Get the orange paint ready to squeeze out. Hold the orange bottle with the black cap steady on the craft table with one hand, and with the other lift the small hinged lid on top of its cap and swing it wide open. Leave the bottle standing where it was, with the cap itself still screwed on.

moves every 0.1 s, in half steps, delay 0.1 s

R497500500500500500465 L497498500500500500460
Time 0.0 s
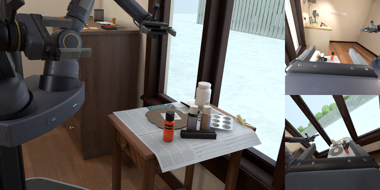C520 R458530421580507560551544426110e371475430 L515541542522507403403493478110e444487583

R505510506497500500500 L500502487504504499460
R516524513494500499500 L500510469512512495460
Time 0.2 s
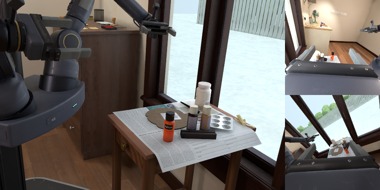C520 R458530421580507560551544426110e371475430 L515541542522507403403493478110e444487583

R528540521492500496500 L502518449519518492460
R536554528489500496500 L503522435525522490460
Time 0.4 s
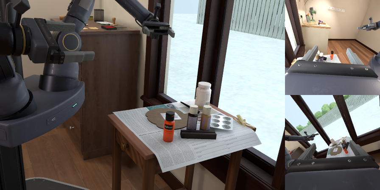C520 R461533423580508560552541425102e372475428 L516543538516512402401497483086e445487583

R544564534487500497500 L506526422529528489469
R548574539485500497500 L507530414534532488500
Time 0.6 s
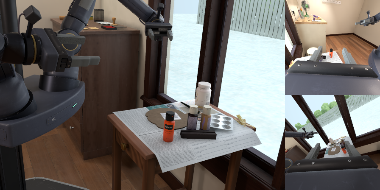C520 R465540426580510559552537423075e375476423 L516545530508521403400502492057e447488582

R552578540483500496500 L507534408538534487500
R552576540483500496500 L507532411538532487500
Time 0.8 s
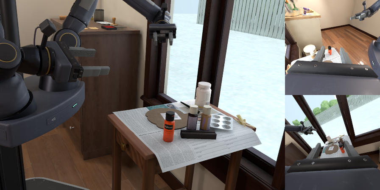C520 R471548430580512559553532422075e380477417 L517549520497534406400507506047e451488580

R550578542483500496500 L507532411537532485500
R550578542483500496500 L508532413535534486500
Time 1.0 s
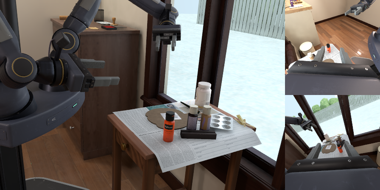C520 R477557435580514558554527420075e388480409 L518553511488547413402510519047e456489577

R553578542482500497500 L508532413538534487500
R553576539482500497500 L509532414538532487500
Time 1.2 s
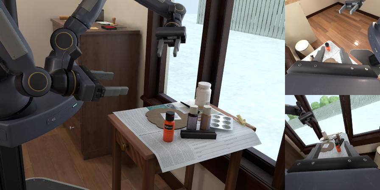C520 R483565439580516558554521419075e397485402 L519557501479559422406511533047e462491572

R552578540483500496500 L509532414535534486500
R552578540483500496500 L509532417535534486500
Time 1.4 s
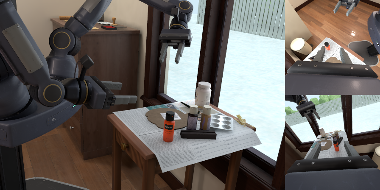C520 R489574444580519557555514418075e407490398 L521560492474571434412510546047e468492565

R552574540483500496500 L510534421535532486500
R550574539486500496500 L509538423533530486500
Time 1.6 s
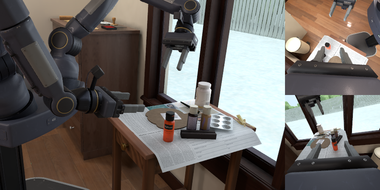C520 R494582448580521556555509417075e418498394 L522564483470580448419507559047e474495555

R548572536487500497500 L505546434527524488500
R545568533490500498500 L502554446521520491500
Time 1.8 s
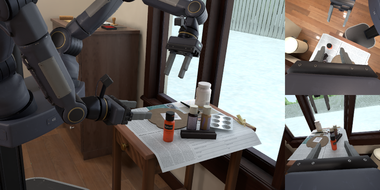C520 R500591452580522555556504417075e429505394 L523569474469587462427504568047e479499545

R537556526494502499500 L499554467513512494500
R530548524497502500500 L493554482
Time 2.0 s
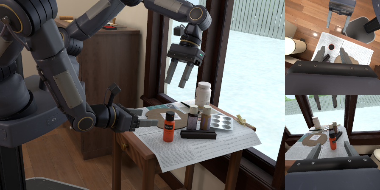C520 R505598456581524554556501417075e437512395 L523575469469590470431500573047e482502536

R525540521 L491546492
R521532516 L493540498
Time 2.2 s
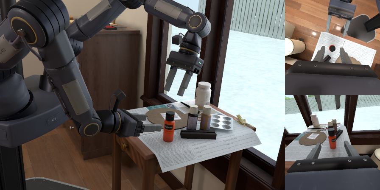C520 R508603458581524554555500417075e443517396 L523581467469591471432500573047e483504533

R513520510 L494524499500500500500
L496510501
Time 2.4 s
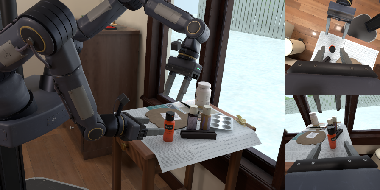C520 R511606460581524554555500417075e446521397 L522585467469591471432500573047e484506533

hold
hold
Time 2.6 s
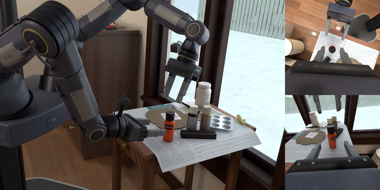C520 R511607460581524554555500417075e447523398 L522585467469591471432500573047e484506532

hold
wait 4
R510502510500500500490 L497502503500502500500
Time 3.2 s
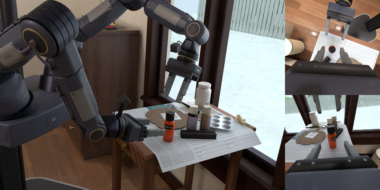C520 R511607460581524553555500417075e447522398 L522585467469591471432500573047e484506532

R525506521 L497506503500504500500
R537510529 L500508503500506500500
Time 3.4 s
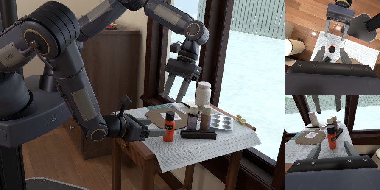C520 R513607461581524554555500417075e448523398 L522586467469591472433500574047e484506532

R540512529 L500508503500506500500
R540512529 L498508501500506500500
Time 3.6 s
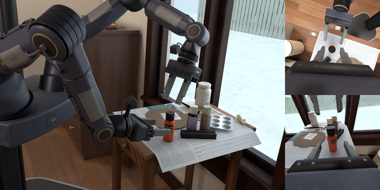C520 R517609464581524554555500417066e450525400 L522587467468591473434500575047e485507532

R534510526 L498506501500506500500
R528508521 L498504501500506500500
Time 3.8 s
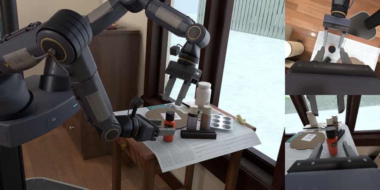C520 R522610467581524554555500417065e453527403 L522588468467591473436500577047e485508532

R521506516 L498504501
R510502510 L498502501499502498500
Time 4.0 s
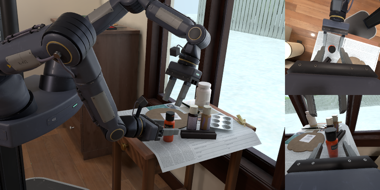C520 R524611469581524554555500417065e455529405 L522589468467591474438499578047e485508531

R503500503
hold
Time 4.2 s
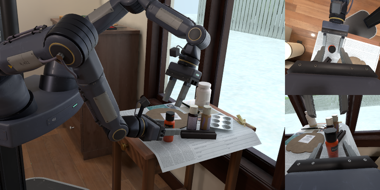C520 R526611470581524554555500417065e456529406 L522589468467591474438500579047e486508531

L498500501
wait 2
R498498501500500500495 L498502501500500500495
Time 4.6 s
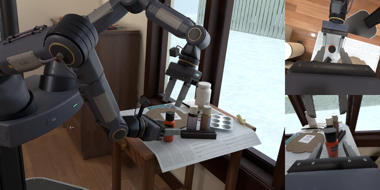C520 R526611470581524553555500417065e456529406 L522589468467591474438500579047e486508532

L498506501
L498512501
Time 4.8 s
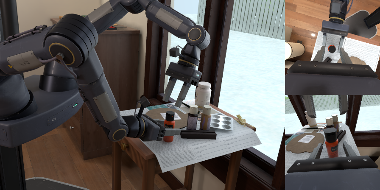C520 R526611470581524553555500417065e456529406 L522589468467591474438500579047e486509531

R498498501500500500495 L498514501
R498498501500500500495 L498518501
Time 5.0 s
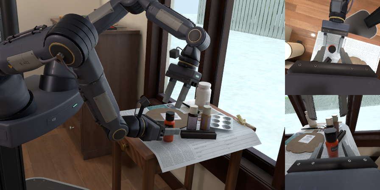C520 R526611470581524553555500417060e456529406 L522591468467591474438500579047e486509531

R497498500500500500495 L498520501
R497498500500500500495 L498520501
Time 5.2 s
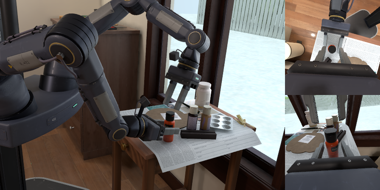C520 R526611470581524553555500417055e456529406 L522593468467591474438500579042e487510531

R500500500499500498495 L497518500
R500500500499500498495 L497516500
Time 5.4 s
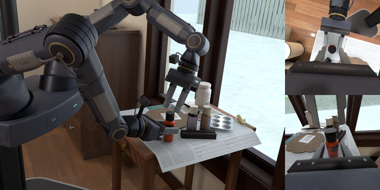C520 R525611470581524553555500417050e456529406 L522595468467591474438500579042e487511531

R498498501500500500495 L498514501
R498498501500500500495 L498508501
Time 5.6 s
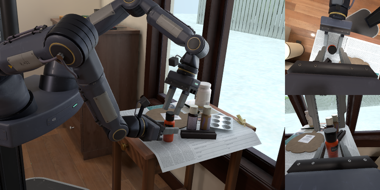C520 R526611470581524553555500417045e456529406 L522597468467591474438500579042e488512531

R498498501500500500495 L498504501
R497498500500500500495 L498502501
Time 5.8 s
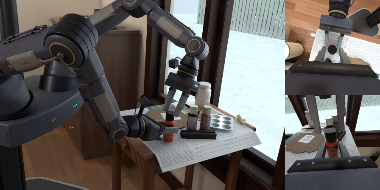C520 R526611470581524553555500417040e456529406 L522598468467591474438500579042e488512531

R497498500500500500495
R498498501500500500495
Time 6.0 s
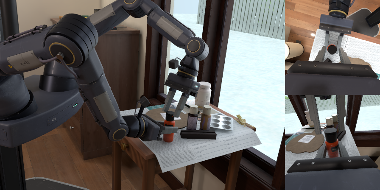C520 R526611470581524553555500417036e456529406 L522599468467591474438500579042e488512531

L497498500
R498498501500500500495
hold
L498498501500500500497
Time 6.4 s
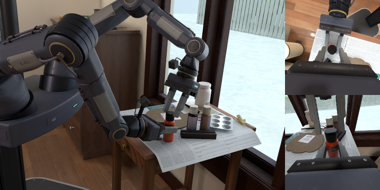C520 R526611470581524553555500417035e456529406 L522599468467591474438500579042e488512531

L498498501500500500496
R498498501500500500504
hold
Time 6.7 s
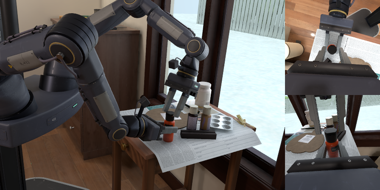C520 R526611470581524553555500417035e456529406 L522598468467591474438500579041e488512531

L497500500500500500497
hold
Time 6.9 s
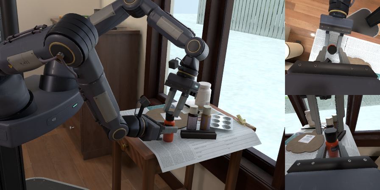C520 R526611470581525553555500416035e456529406 L522598468467591474438500579035e488512531

L497498500500500500497
L498498501
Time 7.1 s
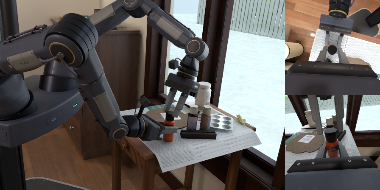C520 R526611470581525553555500416035e456529406 L522599468467591474438500579032e488512531

L498498501500500500497
hold
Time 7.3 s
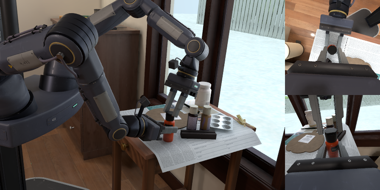C520 R525611470581525553555500417035e456529406 L522599468467591474438500579030e488512531

R499498498 L498500501500500500497
hold
L498498501
hold
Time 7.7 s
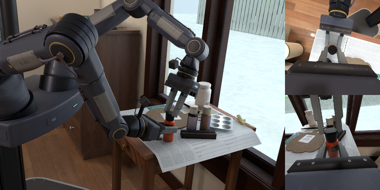C520 R526611470581525553555500417035e456529406 L522599468467590474438500579029e488512530

L498496501
L496492501
L493488498
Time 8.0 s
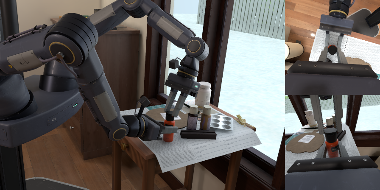C520 R526611470581524553555500417035e456529406 L522598468467590474438500578029e488512531

L489486493
L485484492
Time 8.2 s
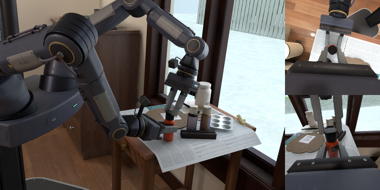C520 R525611470581524554555500417035e456529406 L522598468467591474438500578029e488512531

L481484487e498496501
L480486485
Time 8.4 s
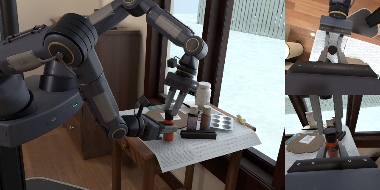C520 R525610470581523554555500417035e456529406 L521597467467591474438500578029e487511530

L480496488498500501496
L480504488498500501508
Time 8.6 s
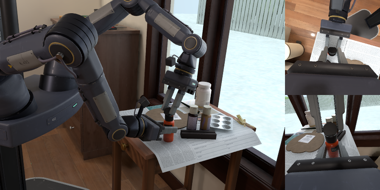C520 R525611470581524553555500416035e456529406 L519596465467591474438500578029e487510531

L483512488
L486516493
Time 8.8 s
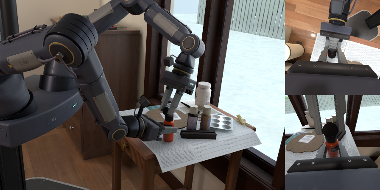C520 R525611470581524553555500416035e456529406 L518596464467591473438501578029e486510530

L491520495
L494518499
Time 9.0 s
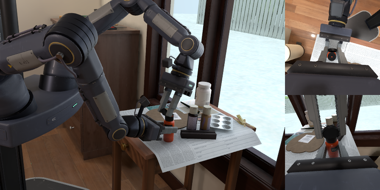C520 R525611470581525553555500416035e456529406 L517597463467590473438500578030e486510530

L498514501
L501510504502500499500
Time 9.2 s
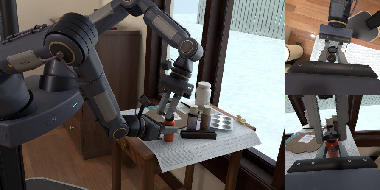C520 R526611470581525553555500416035e456529406 L516599463466590473438500578029e487511529

hold
L501502504
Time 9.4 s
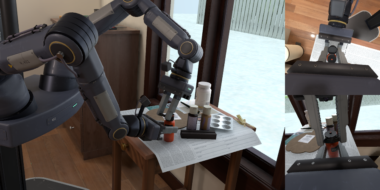C520 R526611470581525553555500417035e456529406 L516600463466590473438500578029e487511529

hold
hold
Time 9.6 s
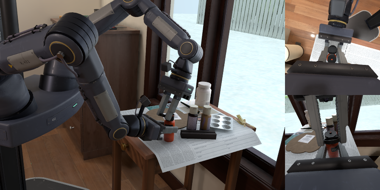C520 R526611470581525553555500417035e456529406 L516600463467590473438500578029e487511529

hold
R497498500502500499530 L501500504502500499519
hold
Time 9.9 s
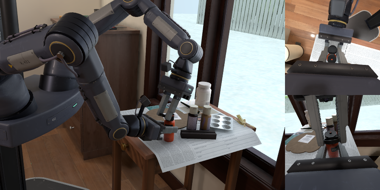C520 R526611470581525553555500417035e456529406 L516600463467590474438500578029e487511529

hold
hold
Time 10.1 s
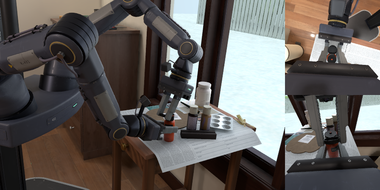C520 R526611470581525553555500417039e456529406 L516600463467591474438500579029e487511529

hold
hold
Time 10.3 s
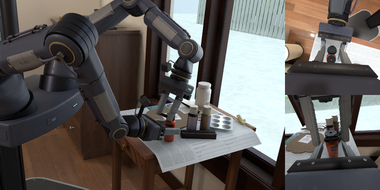C520 R526611470581524553555500416065e456529406 L516600463467591474438500578048e487511529

R491498495 L500488500
R479494487 L501474502
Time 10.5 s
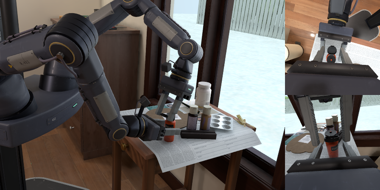C520 R525611470581524553555500417065e456529406 L516600463467591474438500578048e487511529

R464488478 L504456505
R450482468 L506440508
